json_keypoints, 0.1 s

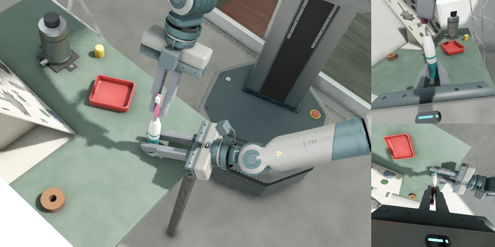R 644 -272 169, 34 -1 -94, 4 100 0, 14. L 653 -281 30, 4 -93 -36, -100 -5 0, 26. Camera 1134 -122 933, -53 -9 -84, -37 92 13
{"right": {"points": [603.4, -270.4, 282.3, 643.4, -288.9, 169.4, 644.8, -255.4, 169.4]}, "left": {"points": [647.6, -168.7, 73.2, 629.6, -281.6, 30.2, 675.7, -279.5, 30.0]}}

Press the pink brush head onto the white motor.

{"right": {"points": [604.1, -270.5, 269.3, 644.5, -282.2, 156.5, 645.4, -262.2, 156.5]}, "left": {"points": [647.5, -168.6, 73.1, 642.7, -281.1, 30.2, 662.6, -280.1, 30.2]}}
